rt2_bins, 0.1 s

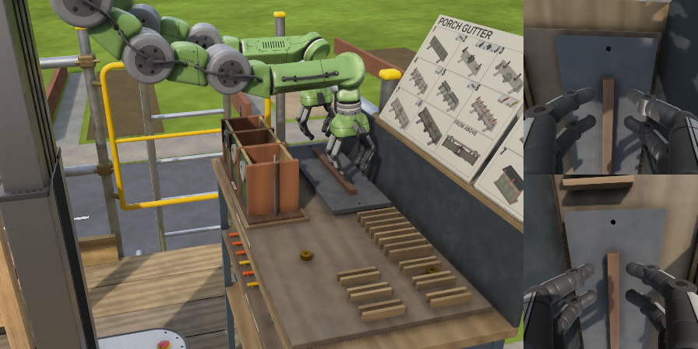R 681 -132 111, 8 1 -100, -100 -1 -8, 35, tips 19 -25 146, 18 26 147, -18 26 147, -18 -25 147. L 679 125 110, 7 0 -100, 100 0 7, 35, tips 18 26 146, 18 -25 146, -18 -26 147, -18 25 146. Base. Camera 177 -1300 685, 20 88 -43, 97 -23 -2

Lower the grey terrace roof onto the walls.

0 128 128 125 128 128 128 185 128 128 128 128 128 128 128 128 128 128 128 128 128 128 125 128 128 128 185 128 128 128 128 128 128 128 128 128 128 128 128 128 128 128
